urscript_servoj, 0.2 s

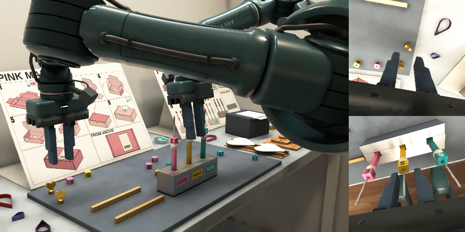R joints 114 9 -114 90 -55 75 70, 404 9 140, -18 0 -98, -2 -100 0, 25. L joints 106 40 -114 77 105 -79 29, 552 267 117, 1 -1 -100, 7 100 -1, 25. Torso joints 339. Base. Camera -101 686 370, 63 -75 -22, -76 -65 1
servoj([1.9877, 0.1575, -1.9888, 1.5747, -0.9588, 1.3087, 1.2242]) # right
rq_move(196) # right
servoj([1.8432, 0.7006, -1.9824, 1.3465, 1.8309, -1.3838, 0.5097]) # left
rq_move(196) # left
set_torso([0.339])
set_base([0.000, 0.000, 0.0000])

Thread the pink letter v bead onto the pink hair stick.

servoj([2.0352, 0.2386, -1.9903, 1.7676, -0.9936, 1.2557, 1.2763]) # right
servoj([1.7777, 0.5918, -1.9640, 1.2053, 1.8367, -1.3684, 0.4827]) # left
